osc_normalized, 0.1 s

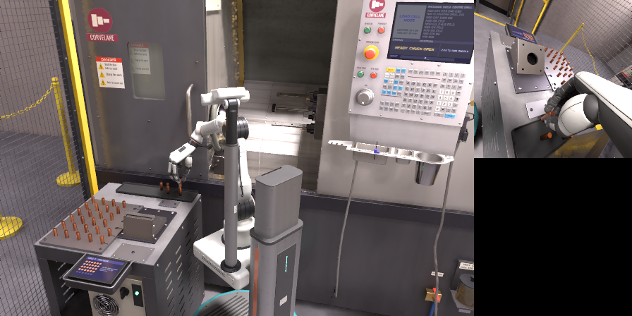R 498 32 975, 3 6 -100, 18 98 6, 5, tips 21 53 176, 34 78 178, 9 80 178, -14 58 82, -31 58 74. Base. Camera -1005 972 1863, 68 -61 -40, -66 -75 1

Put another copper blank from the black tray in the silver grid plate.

[-0.011, 0.149, 0.026, -0.005, -0.004, 0.052, 1.00, 0.000, 0.000, 0.000, 0.000, 0.000, 0.000, 0.000, 0.000, 0.000, 0.000, 0.008, -0.002, -0.002, 0.004, -0.006, 0.000, 0.000, 0.000]
